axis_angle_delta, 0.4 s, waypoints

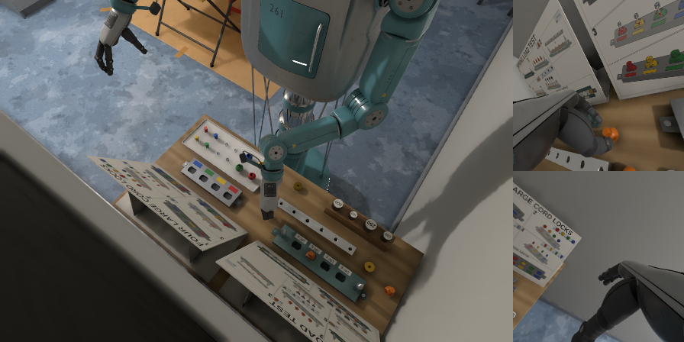R 397 -368 341, 0 0 -100, 99 -17 0, 96, tips 15 -12 123, 21 106 124, 4 106 125. L 427 162 52, 0 -1 -100, -79 -61 1, 19, tips 15 -23 124, 16 -70 126, 7 -44 74. Base. Camera 717 363 974, -36 -30 -88, -61 79 -1

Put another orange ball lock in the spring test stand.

right position: 0.0 0.0 0.0; rotation: 0.07 -0.19 0.98 0.1
left position: 0.0 0.1 -2.7; rotation: 0.03 0.00 1.00 3.4; gripper: 1.9; thumb: 0.0 0.0 0.0; index: 0.0 -0.1 0.0; middle: 0.0 0.1 0.0
